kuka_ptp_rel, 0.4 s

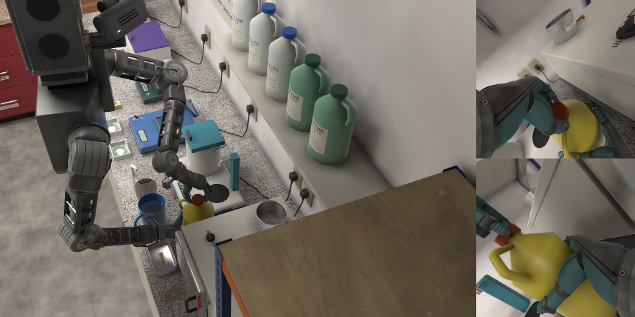R joints -21 5 -29 69 39 47 53, 361 -81 123, 77 62 -11, 63 -78 0, 96, tips 17 -14 121, 22 117 115, 4 117 119, -12 116 116. L joints 68 8 -114 106 -157 81 -72, 366 -82 248, 1 1 -100, -99 15 -1, 42, tips 24 -19 124, 22 -77 126, 5 -75 125, -10 -43 56. Torso joints 708. Base. Camera 210 -1379 1813, 16 68 -72, 98 -22 2

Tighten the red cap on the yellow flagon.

R: PTP_REL {A1 0.06, A2 -0.01, A3 -0.01, A4 -0.02, A5 0.01, A6 -0.02, A7 -0.01}
R: SET_thumb({thumb_x 0.2, thumb_y -18.7, thumb_z -11.1})
R: SET_index({index_x -0.3, index_y 10.6, index_z -6.8})
R: SET_middle({middle_x 0.1, middle_y 11.1, middle_z -8.7})
R: SET_ring({ring_x -0.5, ring_y 11.4, ring_z -9.1})
L: PTP_REL {A1 0.06, A2 0.00, A3 0.02, A4 0.03, A5 0.04, A6 0.03, A7 -0.02}
L: GRIP(75.1)
L: SET_thumb({thumb_x -6.8, thumb_y 13.5, thumb_z 0.2})
L: SET_index({index_x 1.1, index_y -14.0, index_z -0.3})
L: SET_middle({middle_x 1.0, middle_y -16.5, middle_z -0.3})
L: SET_ring({ring_x 0.0, ring_y 2.4, ring_z 7.9})
